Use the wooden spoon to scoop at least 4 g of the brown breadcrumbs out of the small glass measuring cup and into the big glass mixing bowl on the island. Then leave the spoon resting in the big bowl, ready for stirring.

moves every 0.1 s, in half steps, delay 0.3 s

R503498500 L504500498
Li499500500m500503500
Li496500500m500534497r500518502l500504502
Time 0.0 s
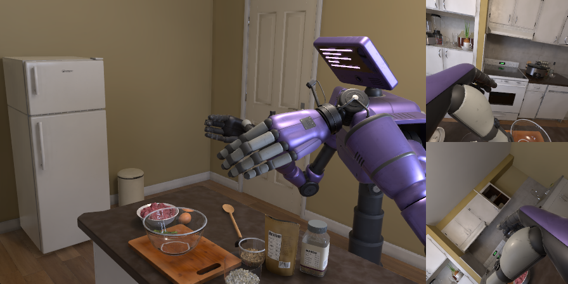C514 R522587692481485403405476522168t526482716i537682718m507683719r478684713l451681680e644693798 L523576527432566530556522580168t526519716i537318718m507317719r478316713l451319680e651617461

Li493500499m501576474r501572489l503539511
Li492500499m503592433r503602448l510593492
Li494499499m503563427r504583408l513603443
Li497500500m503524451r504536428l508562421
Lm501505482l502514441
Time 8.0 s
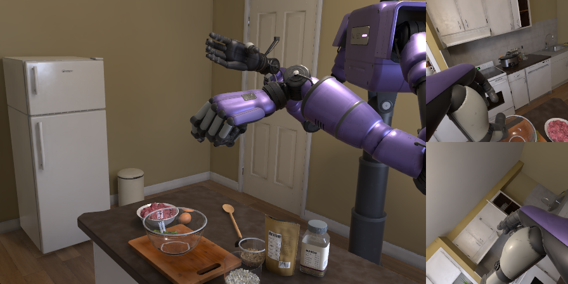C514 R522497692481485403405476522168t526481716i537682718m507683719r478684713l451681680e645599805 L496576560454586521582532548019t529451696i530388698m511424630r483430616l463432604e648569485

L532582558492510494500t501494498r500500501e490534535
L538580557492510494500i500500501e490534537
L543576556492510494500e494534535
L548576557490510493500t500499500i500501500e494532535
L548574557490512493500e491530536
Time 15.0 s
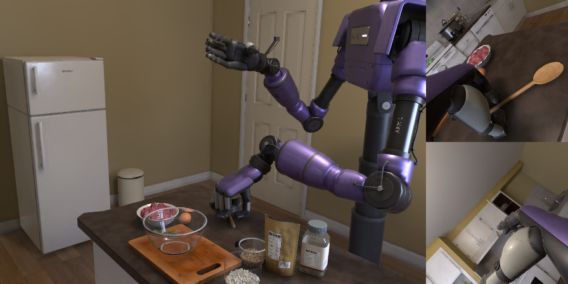C514 R522497692481485403405476522168t526481716i537682718m507683719r478684713l451681680e645599805 L521669624500600500599500515007t529442696i530394698m511424630r483430616l463432604e638603534

Lt500496500i501505500
Lt500496500i501505500
Lt500496500i501505500
Lt500496500i501505500
Lt500501500i500501500
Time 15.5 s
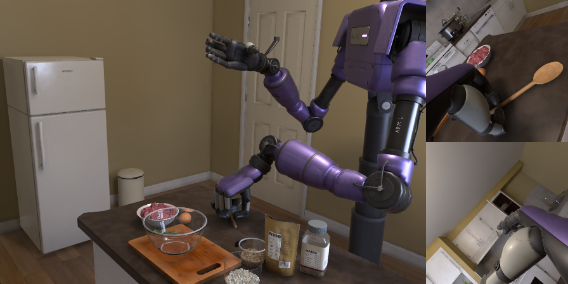C514 R522497692481485403405476522168t526481716i537682718m507683719r478684713l451681680e645599805 L521669624500600500599500515000t530437696i532401698m510424629r483430616l463432604e638603534

Lt500498498i500503498m500500498r499500498l500500498
Lt500496498i500505498m500500497r499500496l500499497
Lm501500496r500499496l500499497
Lm501500497r500499497l501499498
L503500500l501500498
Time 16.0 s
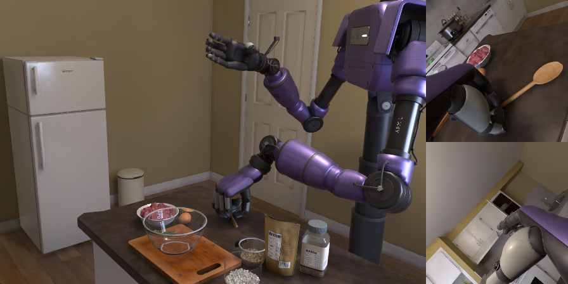C514 R522497692481485403405476522168t526481716i537682718m507683719r478684713l451681680e645599805 L521669624500600500599500515000t529435695i533404698m510424628r482430614l463431602e638603534

Li500503498m500500499
Lm500500499r500500499
hold
hold
hold
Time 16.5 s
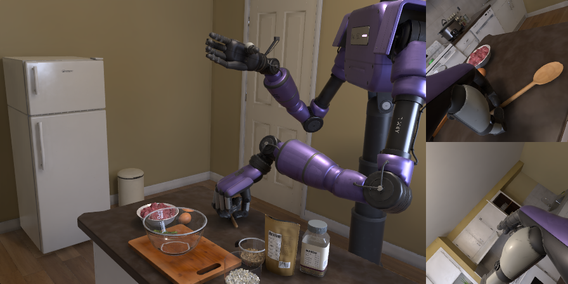C514 R522497692481485403405476522168t526481716i537682718m507683719r478684713l451681680e645599805 L521669624500600500599500515000t529436696i532405698m511424625r483429611l463431600e638603534

hold
hold
hold
L503496500
L503494500
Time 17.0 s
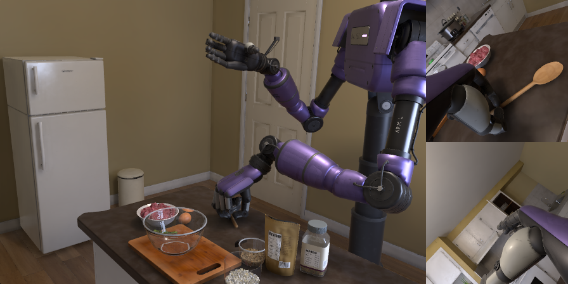C514 R522497692481485403405476522168t526481716i537682718m507683719r478684713l451681680e645599805 L521669624500600500599500515000t529435696i532405698m511424624r483429611l463431600e638603534

L500490500
L500488500t501495498i500503499m500500499r500499499
L503482500
L503476500t501494497i500505498m500500498r500499498l500500498
L503468500
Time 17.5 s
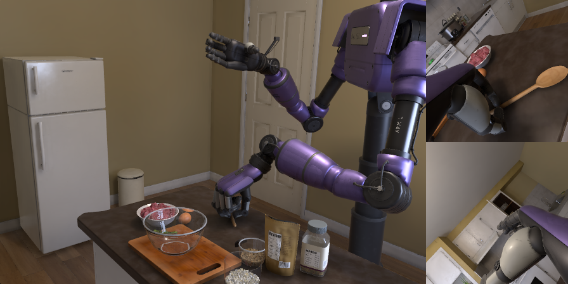C514 R522497692481485403405476522168t526481716i537682718m507683719r478684713l451681680e645599805 L521667624500600500599500515000t529435696i532405697m511424624r483429610l463431600e637603534

L502462501t501492497i501506497m500500498r500500498l500499498
L502456501
L502452501i501507497m500500498r499499498
L501452498t502491497l501500499e461492509
L501458498t502491496i502508496m499500498r500499498e461490509
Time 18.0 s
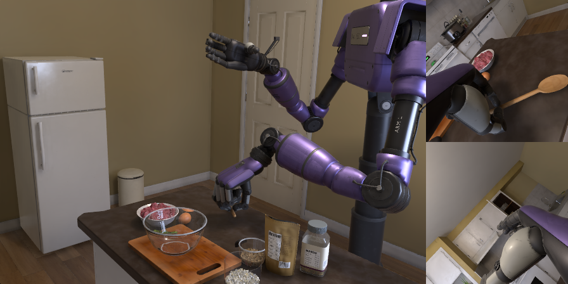C514 R522497692481485403405476522168t526481716i537682718m507683719r478684713l451681680e645599805 L521658624500600501599500515000t529434696i532405698m512423621r483429608l462430597e636603534

L501474498
Lt502490496i502509496m500500498r500500498l501500499
hold
Lt501488495i501510495m500500498r499499498l500499498
hold
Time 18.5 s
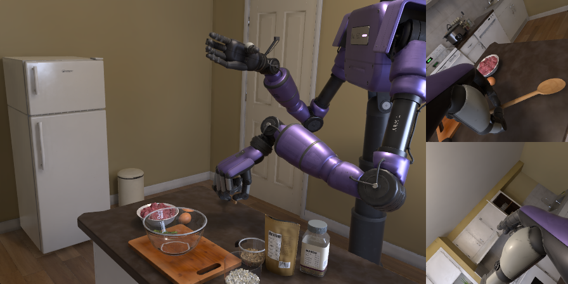C514 R522497692481485403405476522168t526481716i537682718m507683719r478684713l451681680e645599805 L521650623500600500599500515000t529434696i532406698m511423619r483428606l463430596e633601534

Lt502487494i502511494m500500498
hold
Lt502486494i502512494m500499498r500499498l501500499
hold
Lt502485493i502513493l503503500
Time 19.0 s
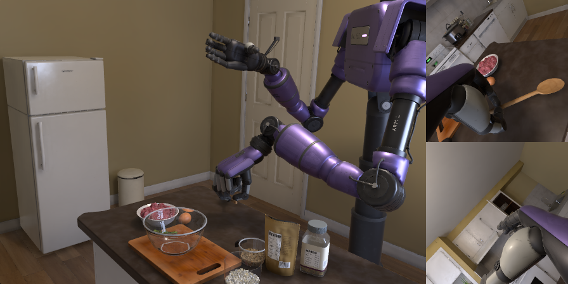C514 R522497692481485403405476522168t526481716i537682718m507683719r478684713l451681680e645599805 L521650624500600500599500515000t529434696i532406698m511423616r482427604l462429594e633601534

Ll502503500
Ll502503501
Ll502502501
hold
Ll502501501
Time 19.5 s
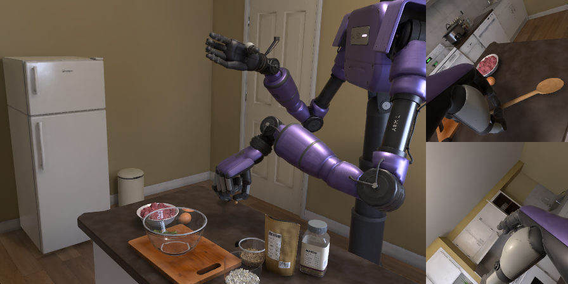C514 R522497692481485403405476522168t526481716i537682718m507683719r478684713l451681680e645599805 L521650624500600500599500515000t529434696i532406698m511422615r483427602l463432594e633601534

hold
hold
hold
hold
L501490491497504500500
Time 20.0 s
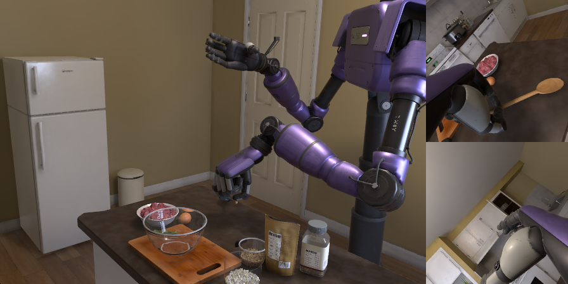C514 R522497692481485403405476522168t526481716i537682718m507683719r478684713l451681680e645599805 L521650623500600500599500515000t529434696i532406698m511422615r483426603l464433595e633601534

L500482480494506501500
L498468462493512500500
L497458446488518499500
L495448432483522500500
L495448425480524500500
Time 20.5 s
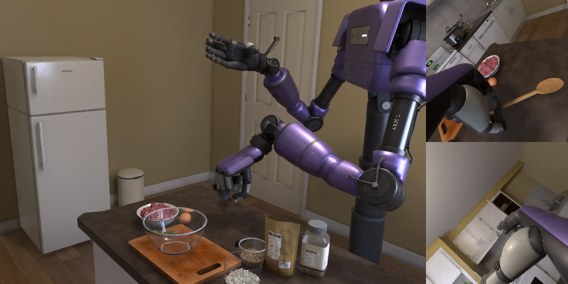C514 R522497692481485403405476522168t526481716i537682718m507683719r478684713l451681680e645599805 L521647619500600496600501509000t529434696i532406698m511422615r483426603l464433595e631599529

L497450423483524500500e464444434
L497452423483524500500
L495454425482522501500
L498456429483522503500
L498460429483522503500
